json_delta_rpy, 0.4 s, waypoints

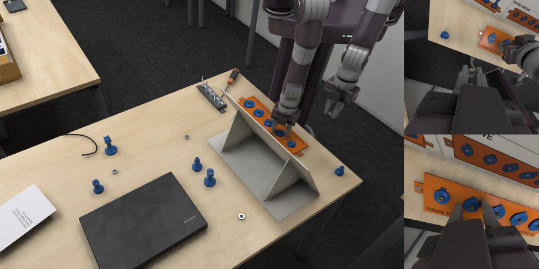R 383 -127 25, 0 0 -100, -34 -94 0, 44. L 433 14 200, 0 1 -100, -64 -77 0, 19. Base. Camera 1259 -327 942, -66 -9 -75, -14 99 0

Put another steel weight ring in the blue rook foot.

{"right": {"position": {"x": -3.5, "y": -12.2, "z": 66.2}, "rotation": {"roll": 0.0, "pitch": -0.1, "yaw": 0.0}}, "left": {"position": {"x": 0.0, "y": -20.0, "z": -26.4}, "grip": 0.00}, "base": {"forward": 0.3, "left": 0.0, "turn_left": 0.0}}
